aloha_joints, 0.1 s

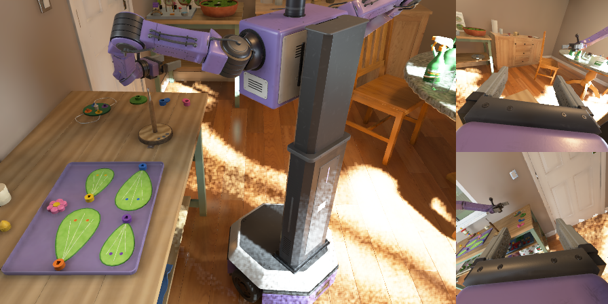R joints 53 134 78 134 44 -66 70, 303 -361 993, 72 69 -7, 64 -71 -29, 94. L joints 123 53 20 96 61 -76 66, 516 192 995, 14 -99 -7, -99 -14 -1, 94. Torso joints 732. Base. Camera -677 895 1507, 62 -53 -58, -65 -76 -1
[2.153, 0.924, 0.352, 1.673, 1.059, -1.328, 1.158, 1.00, 0.933, 2.341, 1.355, 2.330, 0.761, -1.147, 1.225, 1.00, 0.732, 0.000, 0.000, 0.000]

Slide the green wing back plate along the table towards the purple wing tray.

[2.153, 0.924, 0.353, 1.673, 1.059, -1.329, 1.159, 1.00, 0.933, 2.342, 1.355, 2.330, 0.761, -1.147, 1.225, 1.00, 0.732, 0.000, 0.000, -0.001]
